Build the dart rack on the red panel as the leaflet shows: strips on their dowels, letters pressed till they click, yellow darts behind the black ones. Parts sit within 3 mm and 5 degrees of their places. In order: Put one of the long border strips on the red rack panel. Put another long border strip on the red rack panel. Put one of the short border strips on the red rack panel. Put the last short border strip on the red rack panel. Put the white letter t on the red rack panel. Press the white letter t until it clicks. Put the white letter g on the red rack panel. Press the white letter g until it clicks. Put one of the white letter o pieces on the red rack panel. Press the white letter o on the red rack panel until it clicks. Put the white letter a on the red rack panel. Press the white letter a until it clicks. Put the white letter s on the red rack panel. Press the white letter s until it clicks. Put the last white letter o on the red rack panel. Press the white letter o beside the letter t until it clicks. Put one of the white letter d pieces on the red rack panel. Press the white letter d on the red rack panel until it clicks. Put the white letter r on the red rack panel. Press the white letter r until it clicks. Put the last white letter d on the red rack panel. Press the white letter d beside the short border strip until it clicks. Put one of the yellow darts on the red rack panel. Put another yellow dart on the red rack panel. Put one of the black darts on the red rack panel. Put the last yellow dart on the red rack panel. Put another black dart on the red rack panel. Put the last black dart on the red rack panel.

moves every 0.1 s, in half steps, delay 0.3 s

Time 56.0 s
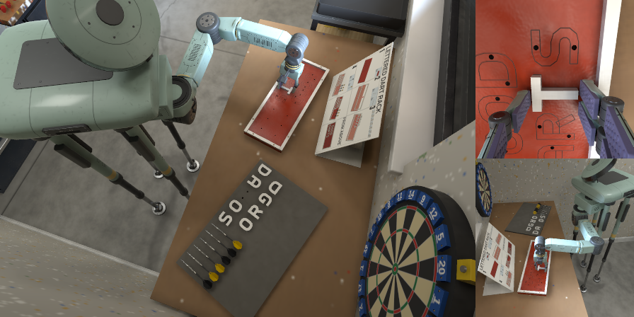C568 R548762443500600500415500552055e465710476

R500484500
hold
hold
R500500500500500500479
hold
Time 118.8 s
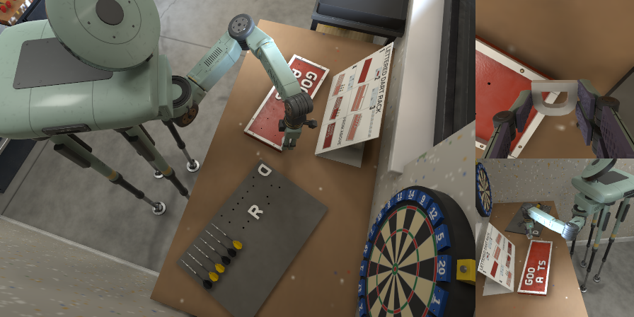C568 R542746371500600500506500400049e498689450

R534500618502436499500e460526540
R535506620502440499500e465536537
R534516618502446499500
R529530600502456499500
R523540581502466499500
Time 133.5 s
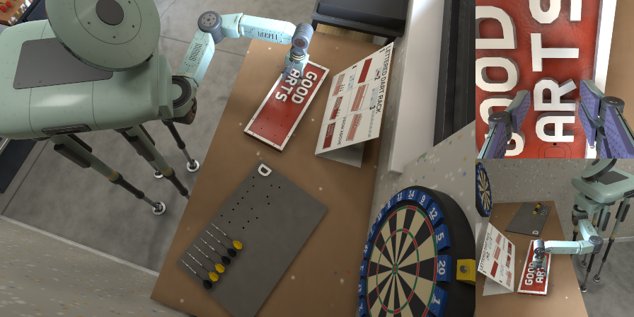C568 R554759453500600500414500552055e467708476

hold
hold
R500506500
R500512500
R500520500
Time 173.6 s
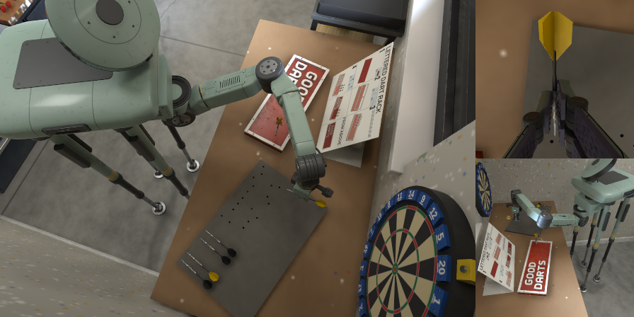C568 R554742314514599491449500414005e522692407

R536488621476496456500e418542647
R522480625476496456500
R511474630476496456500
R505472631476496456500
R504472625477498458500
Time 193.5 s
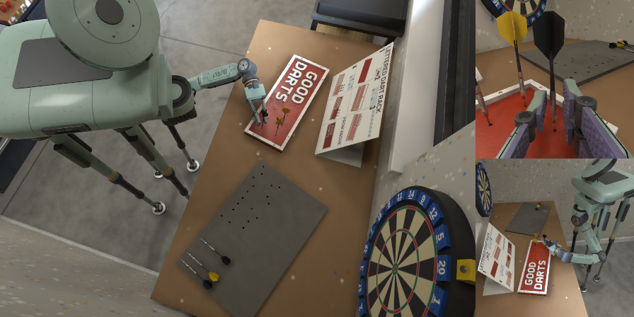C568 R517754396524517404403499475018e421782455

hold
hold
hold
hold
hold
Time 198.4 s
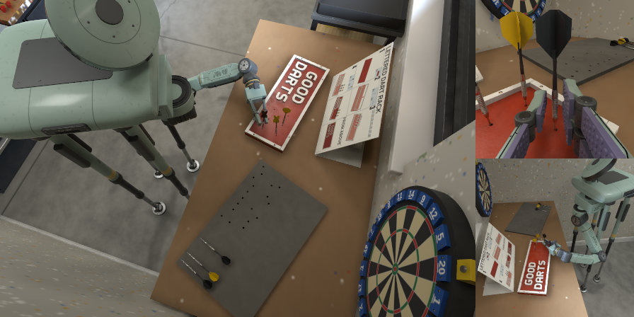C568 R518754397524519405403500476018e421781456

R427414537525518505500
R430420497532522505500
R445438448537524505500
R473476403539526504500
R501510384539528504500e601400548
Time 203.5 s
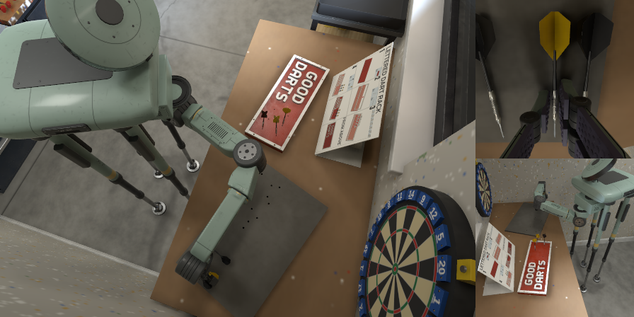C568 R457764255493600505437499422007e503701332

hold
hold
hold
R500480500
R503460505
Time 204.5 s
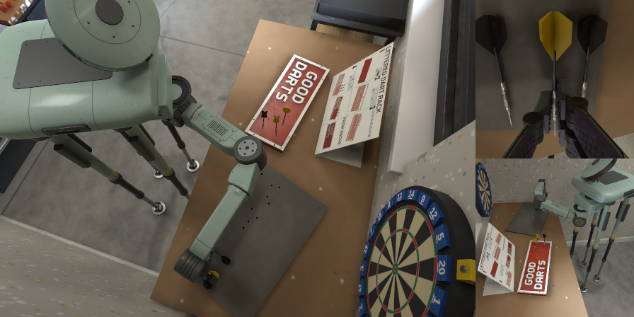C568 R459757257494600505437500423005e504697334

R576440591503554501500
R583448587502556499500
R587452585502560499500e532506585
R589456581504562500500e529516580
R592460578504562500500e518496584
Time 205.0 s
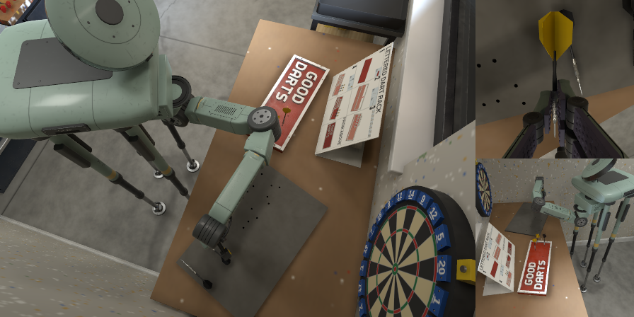C568 R473742277495600505418499443005e516691357

R592464573502562499500e508480587
R590464574500562500500e506486587
R588466575500560500500e499484587
R589466572498560501500e497488586
R585464570487558505500e492496600
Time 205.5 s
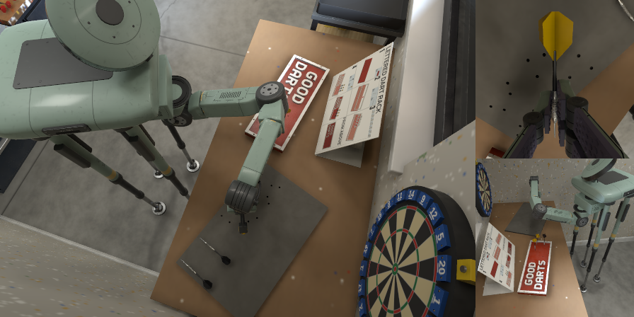C568 R499730300500600507400500500005e522690380

R577468563475550513500e495520600
R574470562469546519500e493530601
R571472559467544523500e489528588
R565476561465540528500e482518580
R559480568466536534500e486524562
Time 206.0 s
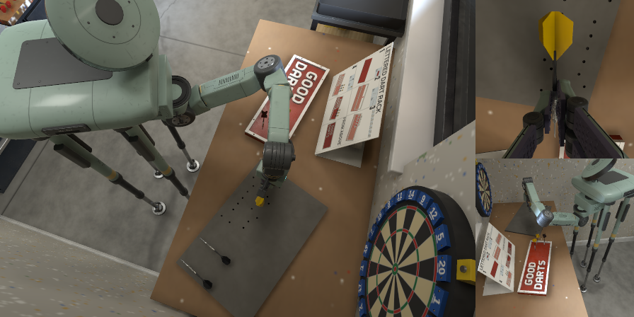C568 R521720318497600497414499550005e521690405

R554484575466534539500e487526552
R546492580466528539500e489520542
R538496582468506538500e484534554
R530502584469486539500e482558564
R522508583468472538500e470574580
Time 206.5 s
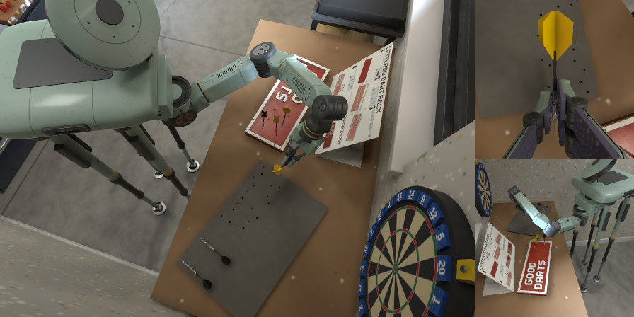C568 R538714336465589472437499578005e518697425

R516512580468464533500
R512512580467458531500
R511514578467458527500
R513514579467456523500
R513514579467454518500e409580576
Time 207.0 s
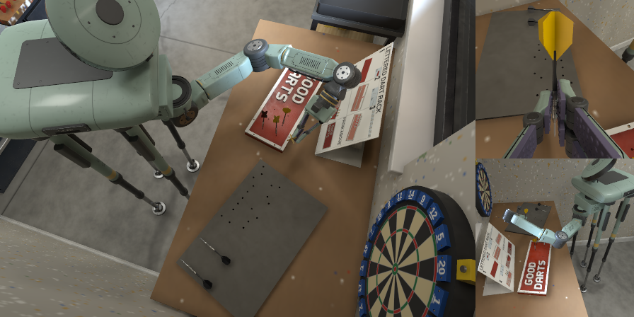C568 R545715358446561442427500569005e511712443

R513514582467452515500e403590564
R515516587470448512500e396598552
R516518593478448505500e392576545
R518522604487446500500
R519524615494444501500
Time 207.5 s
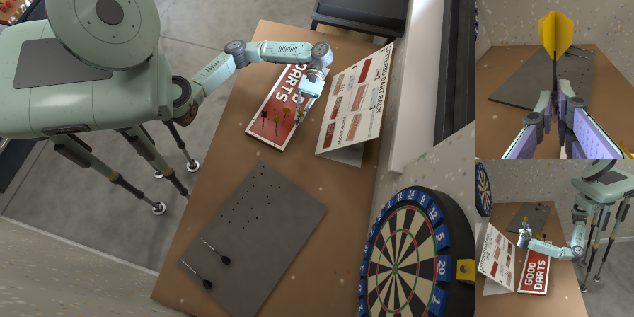C568 R549719379469528409405500533005e489735464

R517532620498446501500
R505554606502464499500
R491576580502482499500e438536499
R478584526
R470578482
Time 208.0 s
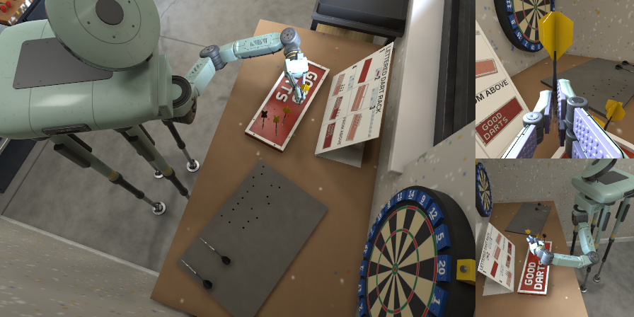C568 R553725408516516403401499484005e460750474

R474556464
R480538472
R489522483501500502500
R495510491
R498504496
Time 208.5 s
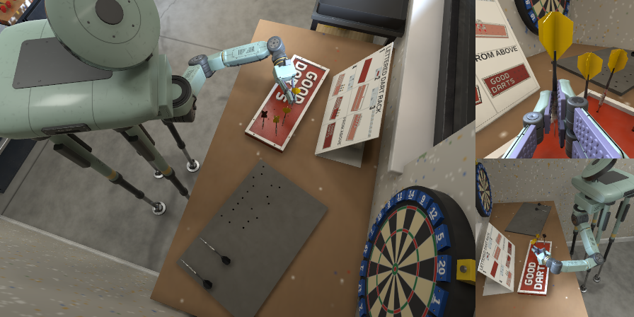C568 R548744413524516404403500475005e447762471

hold
hold
hold
Re498486508
Re492468518
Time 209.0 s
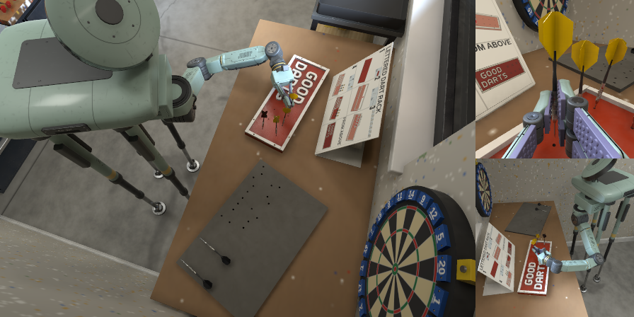C568 R547747411524517404403499475005e446764470

Re487456523
Re487450523
hold
Re497484506
hold
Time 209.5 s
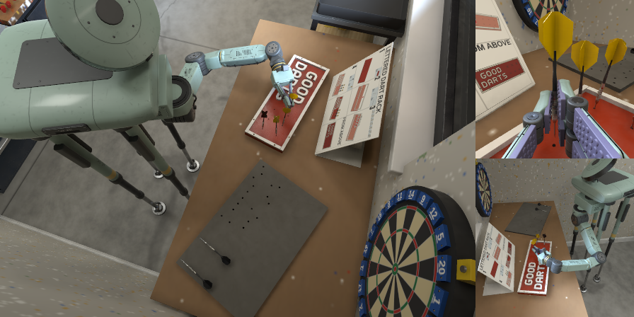C568 R547747411524517404403499475005e444758473

hold
hold
R500500500502500499500
R500502500504500500500
R500506500504500500500
R500510500
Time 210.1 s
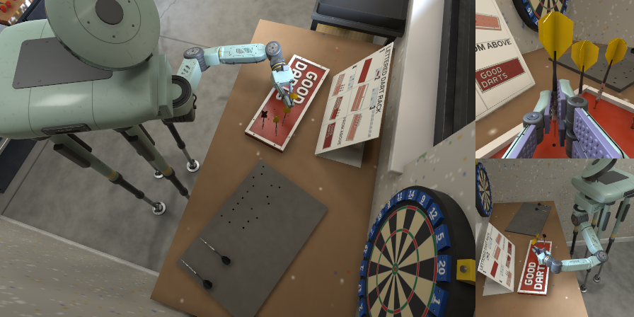C568 R547747411524517404403499475005e443753475

R500512500
R501512502
R500510500
R500508500
R500508500
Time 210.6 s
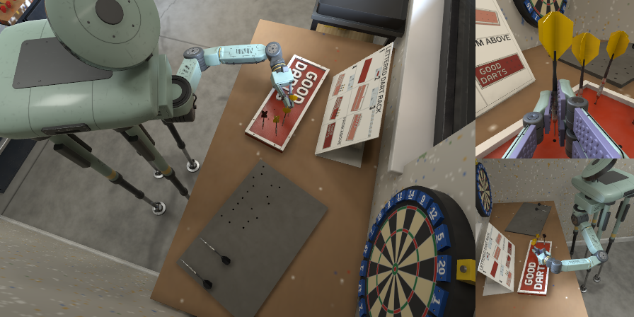C568 R547749411524519405403500475005e443753475

R500508500
R500510500
R503510501
R503508501
R503508501
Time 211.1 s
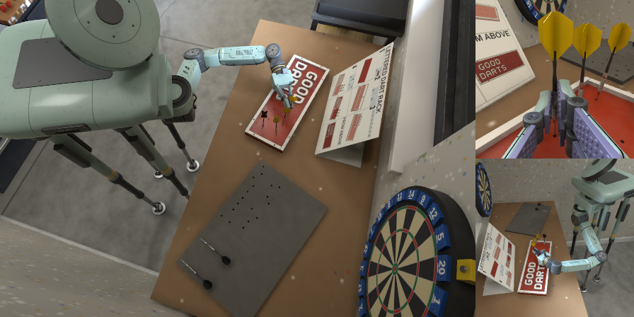C568 R547751411524519405403500475005e443755475

R501508502
R501506502
R501506502
hold
hold
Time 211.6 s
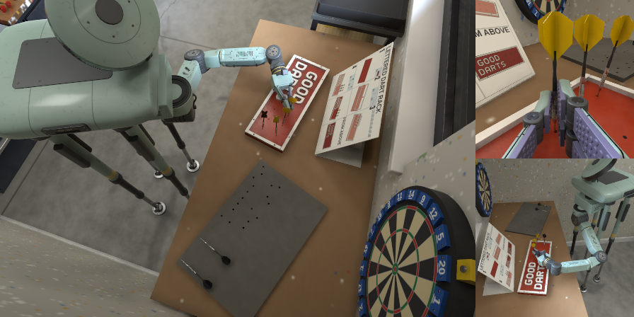C568 R547754411524519405403500476005e443756474

R501502502502500499512
hold
hold
hold
hold
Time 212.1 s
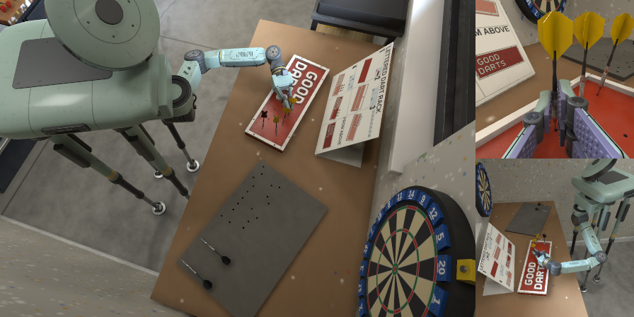C568 R547754411524519405403500476007e443756474

hold
R493494524
R493488549503500501500
R517476566511500503500
R549468565519500506500
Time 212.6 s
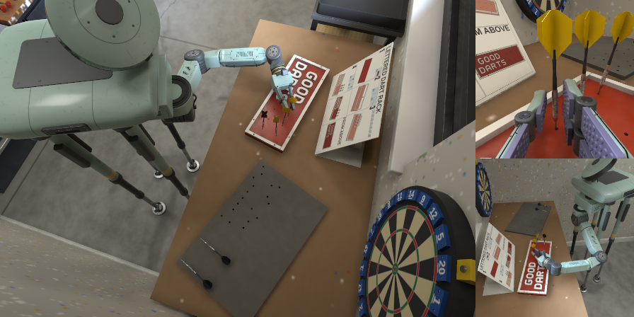C568 R547754412524519405403500476018e443756474

R574458569532504508500e586394520
R586452574540506510500e608370510
R591444555547506511500
R587442521553506510500
R551454456558508510500
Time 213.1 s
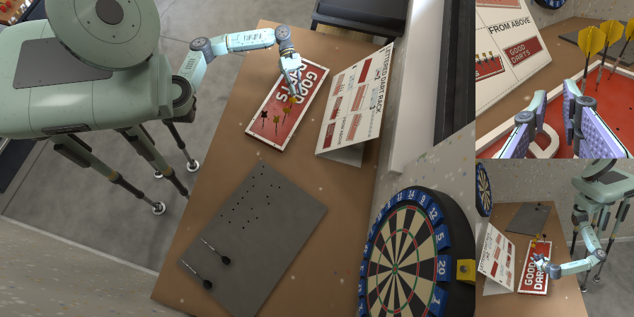C568 R557746430521537409403500477018e452742478

R515474401560508511500
R486492373562508510500
R476496372561508508500e531382456
R474498376558508507500e544394442
R473498374557504508500e567436434
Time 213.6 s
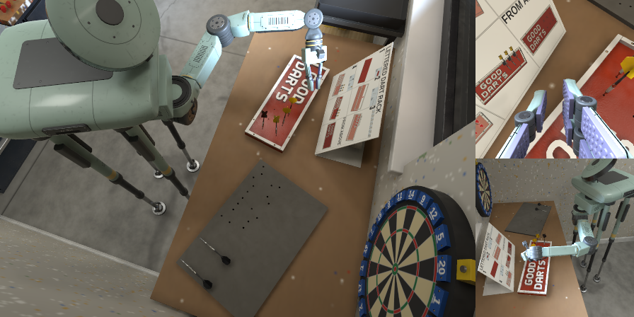C568 R570736422510577437401500484018e476709472

R475498375552494508500e586478428
R476496372549484507500e599492414
R474496373546474509500e591474396
R473494371539468509500e582460378
R474496373524464507500e572484386
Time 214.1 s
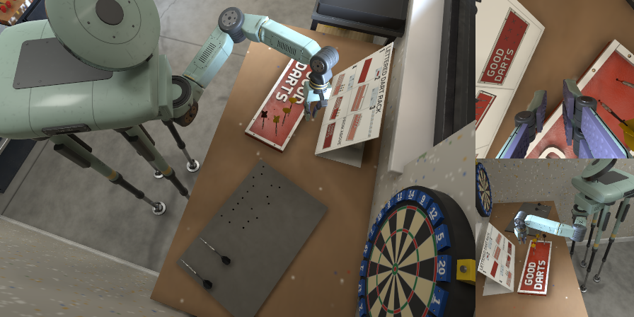C568 R563736388502599484401500485018e490689457

R475496370511460503500e558496398
R474498368503458501500
R472496369500458500500
R467496368498458501500e531498406
R458500372497460499500e532516412
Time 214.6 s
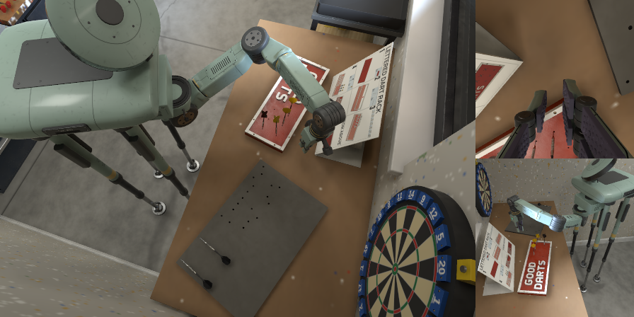C568 R557735354496600508411500455018e511684428

R444506380499464498500e524514419
R430508388499470498500
R416510400498478501500
R406514410498488501500e511516440
R399516418e511522440
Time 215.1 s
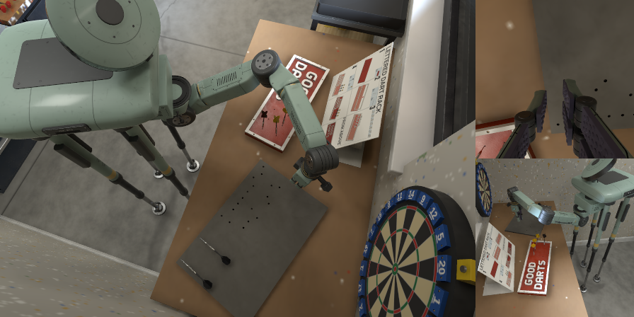C568 R545735321494600507432501427018e519684404

R394518421e503512439
R394518426e496500434
R390518423
R393518424e491510421
R393518424e492528413
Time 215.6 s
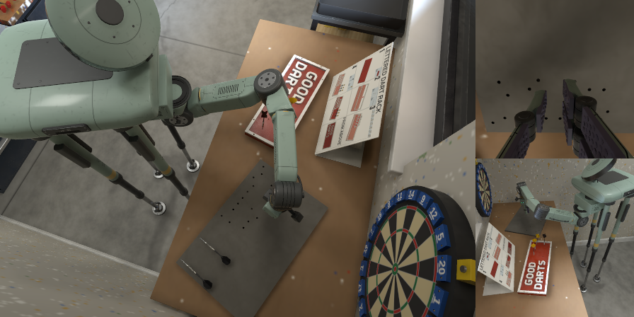C568 R519739298493600506438500422018e521686386

R394518426e484524411
R393518424e473514408
R393518424e464508408
R392518422e456508406
R393520424e450510407
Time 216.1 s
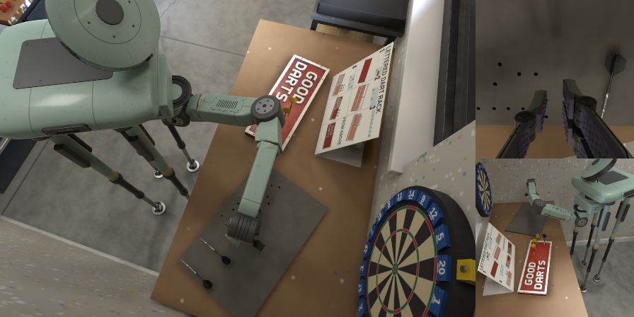C568 R490744278493600506438500422018e518689363

R398522425
R411528432
R426530440
R447532453
R469530467
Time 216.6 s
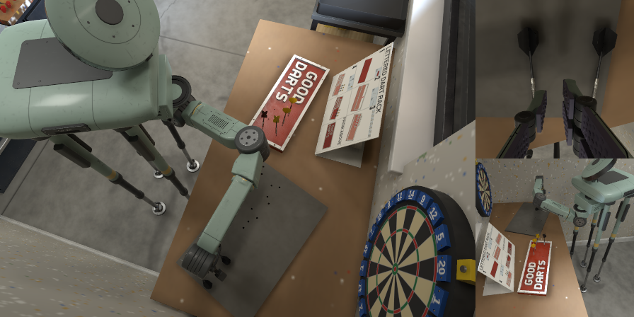C568 R462749258493600506437501422018e505692338

R486520483497498499500
hold
hold
hold
hold
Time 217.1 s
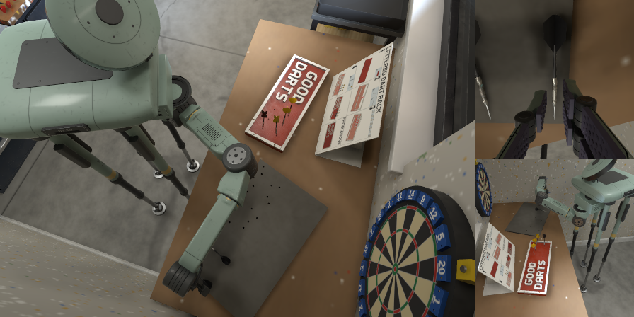C568 R452756248493600506438500421018e496696326

R502512499
R502524499500502500500
R503530501
R500528500
R500522500
R500518500
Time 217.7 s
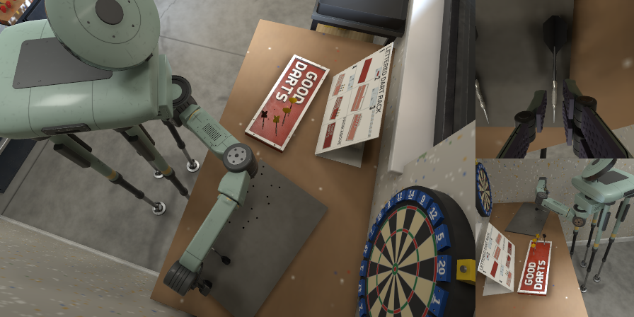C568 R452758248493600505438500422018e496697326

R500512500
R500510500
hold
hold
R500500500500500500482
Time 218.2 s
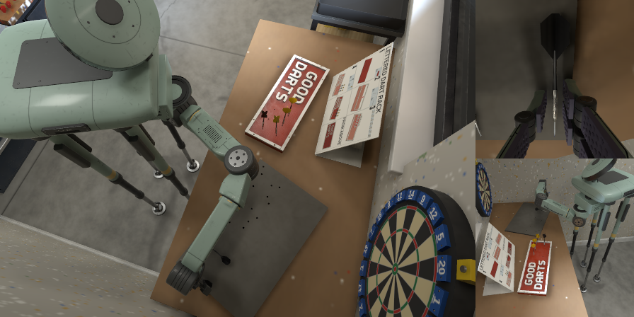C568 R452764248493600505438500422018e497700326

hold
hold
hold
hold
hold
